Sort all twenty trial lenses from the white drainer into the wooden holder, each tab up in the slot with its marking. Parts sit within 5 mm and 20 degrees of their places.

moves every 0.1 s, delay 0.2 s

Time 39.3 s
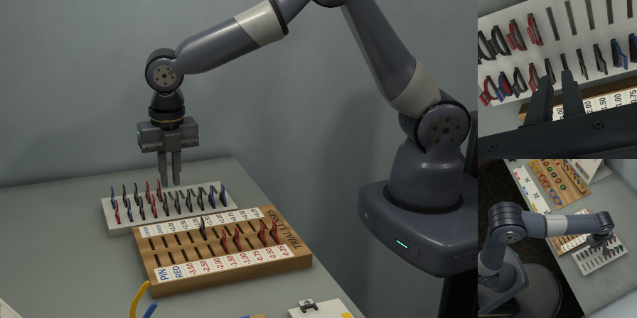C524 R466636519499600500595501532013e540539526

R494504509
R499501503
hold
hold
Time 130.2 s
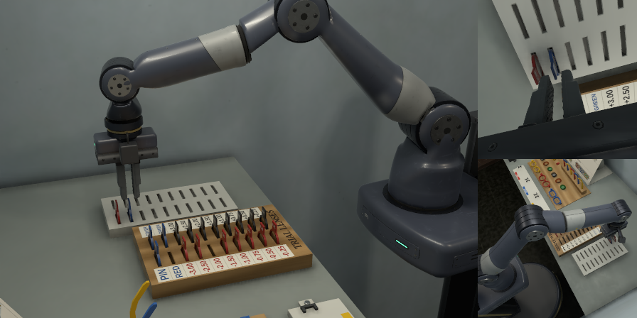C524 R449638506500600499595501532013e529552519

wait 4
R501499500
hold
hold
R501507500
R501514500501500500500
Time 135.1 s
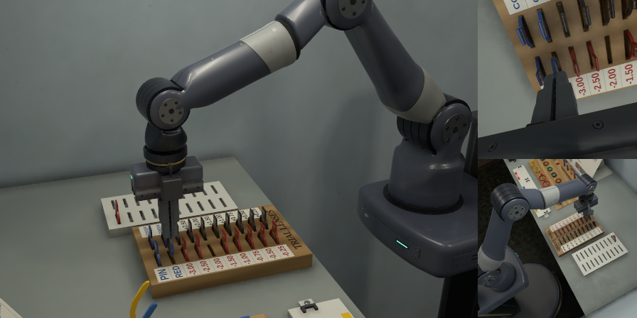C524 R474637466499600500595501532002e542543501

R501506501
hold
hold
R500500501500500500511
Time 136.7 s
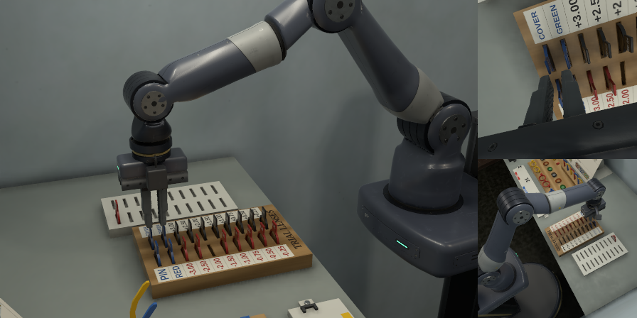C524 R462635480499600500595501532013e537546507

R466501545
R468502542
R475504532
R486505519
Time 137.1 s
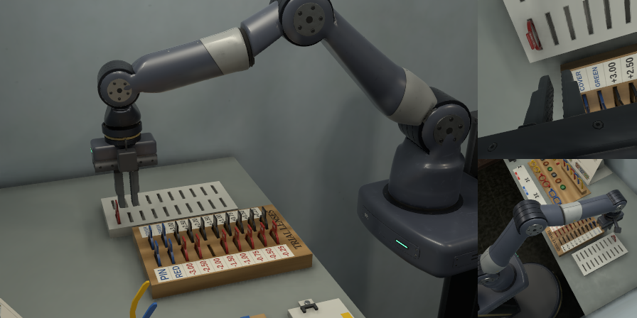C524 R446636501499600500595501532013e528554515

R494503509
hold
R501500500
R501500500500500500500
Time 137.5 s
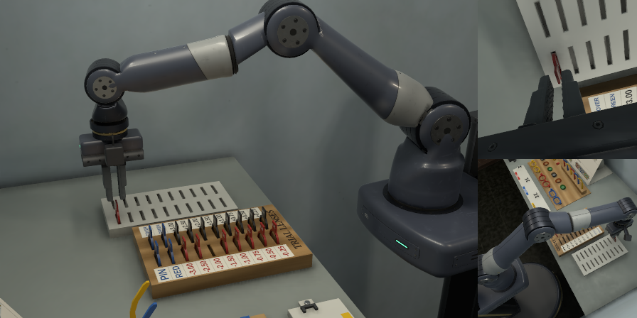C524 R443638504499600500595501532013e525558517

hold
R501501500
R501507500
R501513499
R501512500
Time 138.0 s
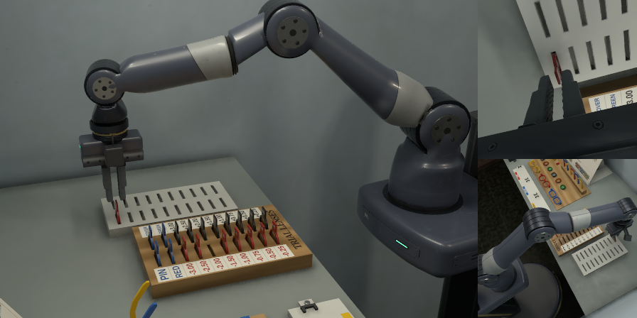C524 R443638504499600500595501532013e524558517

R501506500
hold
hold
R501499500500500500487
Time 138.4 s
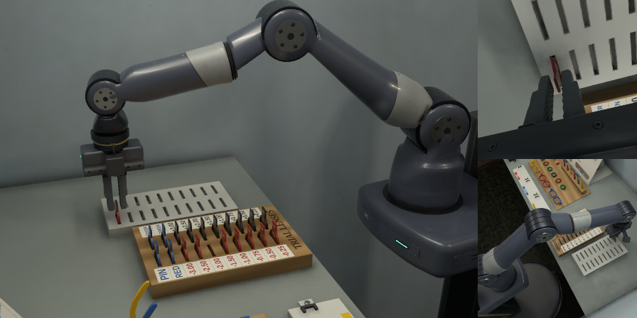C524 R443643504499600500595501532013e524559517

hold
hold
hold
R500498501
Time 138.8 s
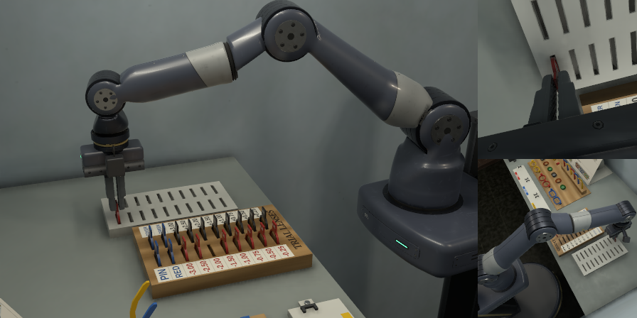C524 R443643503499600500595501532003e524559517

R500489501
R501478500
R502468499
R505465497
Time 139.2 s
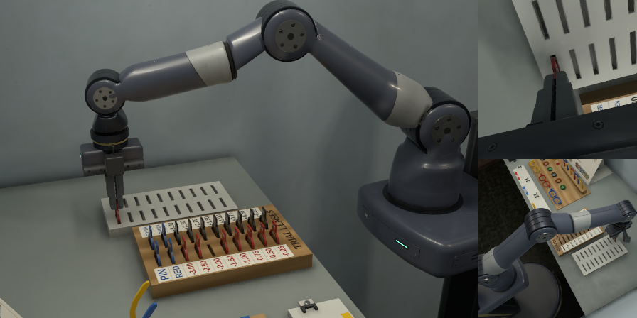C524 R443640504499600500595501532002e525558517

R516470490
R529478482
R536488478
R537495477
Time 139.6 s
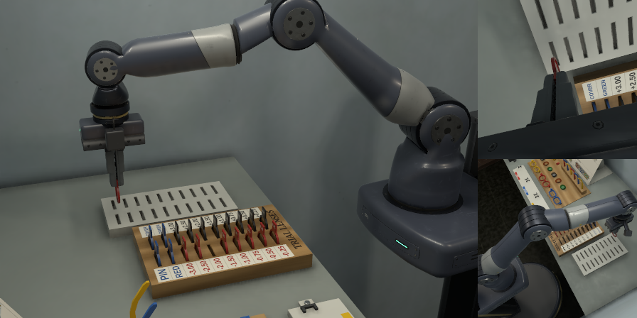C524 R448627500499600500595501532002e531549516

R537499477
R538499476
R537499476
R537499477
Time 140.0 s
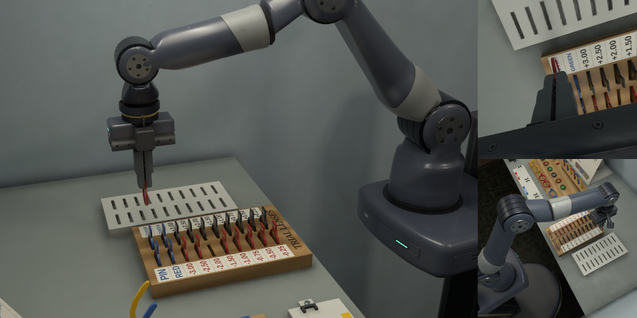C524 R464625490499600500595501532002e543538512

R537499477
R536499477
R534504478
R531511481
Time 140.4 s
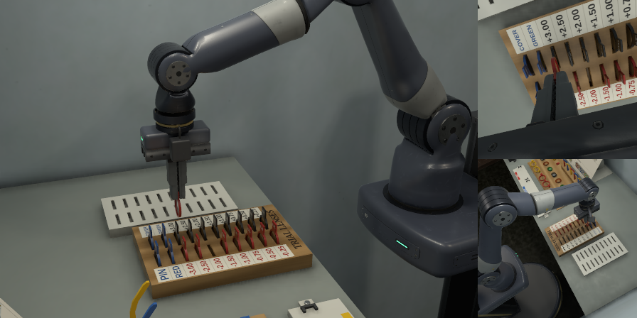C524 R480625479499600500595501532002e553532509

R520521488
R509526495
R503518499
R501506500
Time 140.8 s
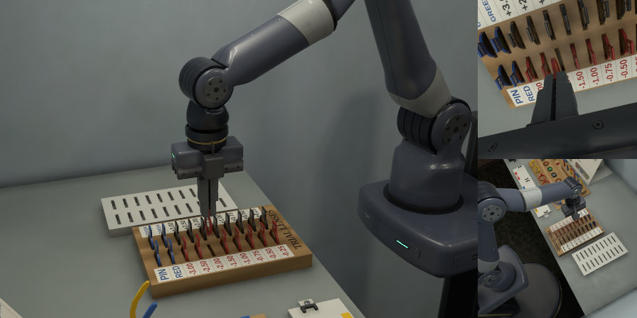C524 R490632472499600500595501532002e555531506

hold
hold
R500506502
R500513502
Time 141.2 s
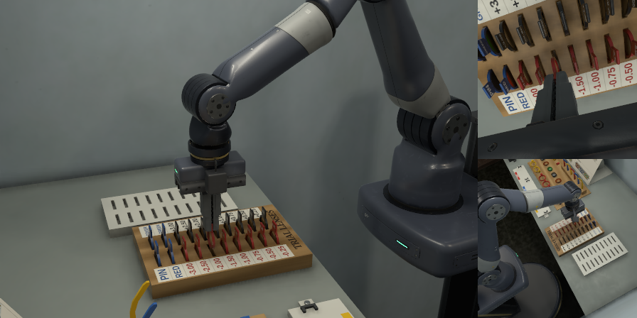C524 R491635472499600500595501532002e555532506

R501515501
R501512501
R501506501
R500501501
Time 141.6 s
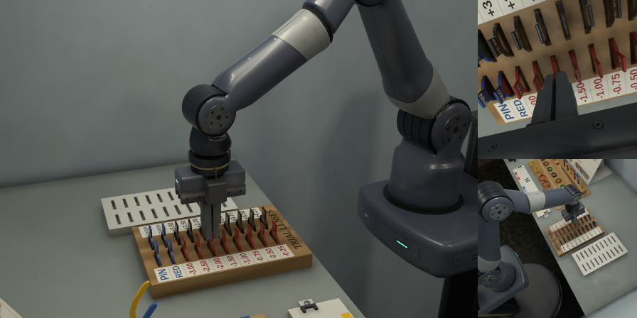C524 R491641472499600500595501532002e552534504

hold
hold
R501500500500500500511
hold
hold
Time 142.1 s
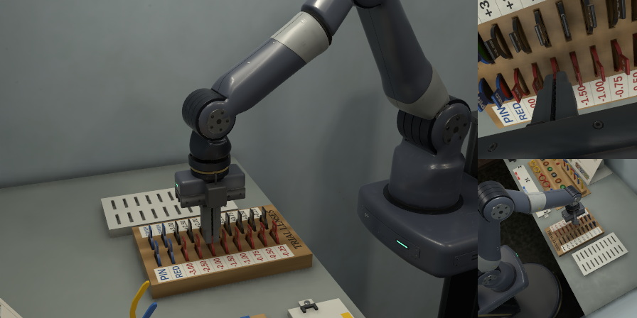C524 R490641472499600500595501532002e552534504

hold
R500497501
R500488501
R501478501499500500540
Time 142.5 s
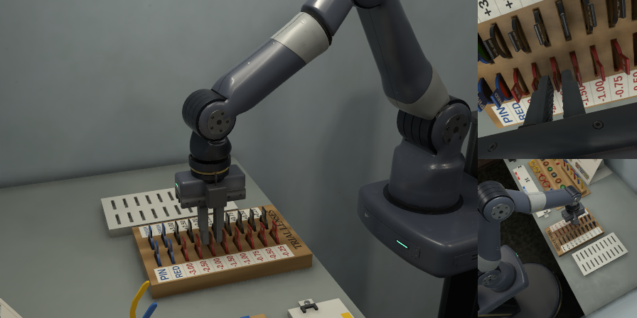C524 R491642472499600500595501532013e552534504

R502467502499500500540
R504460503500500500540
R509455505500500500540
R515456508500500500540
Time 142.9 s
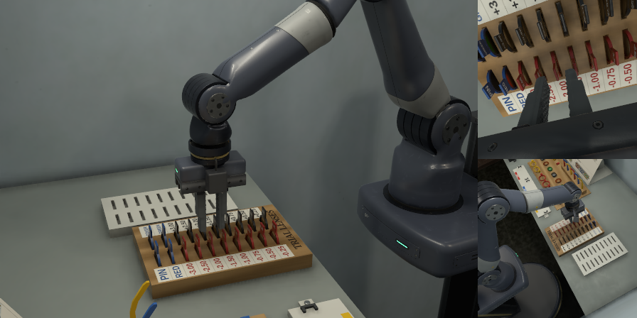C524 R491630473499600499595501532031e558529508

R518461510500500500540
R520469510500500500540
R516481509501500499540
R512488507500500499539
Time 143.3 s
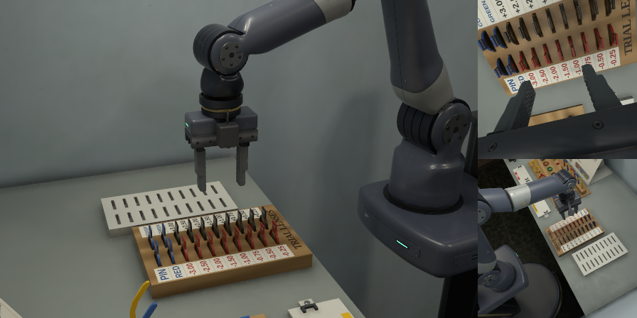C524 R497613476499600499595502532067e569523513

R506495503500500500500
hold
hold
R500500501
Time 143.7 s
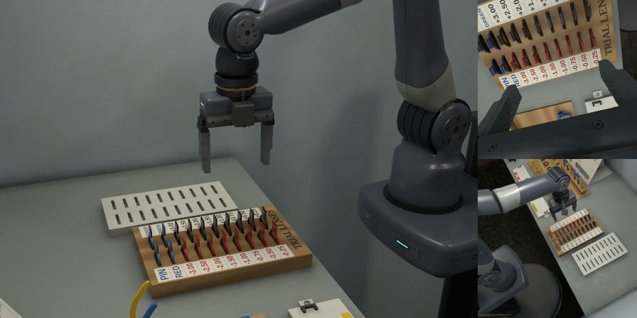C524 R502608478499600499595501532103e573521515

hold
hold
hold
hold
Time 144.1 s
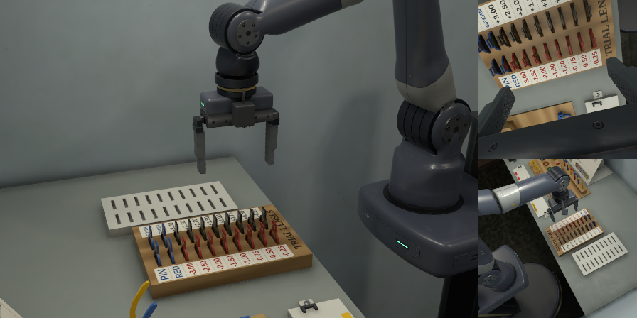C524 R502609478499600500595501532110e573521515

hold
hold
hold
hold
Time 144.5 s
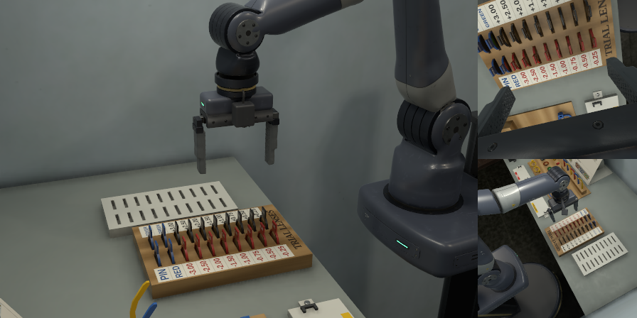C524 R502609478499600500595501532110e573521515

hold
hold
hold
hold
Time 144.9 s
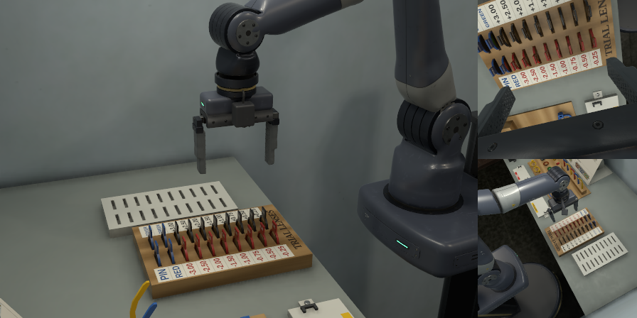C524 R502609478499600500595501532110e573521515

done
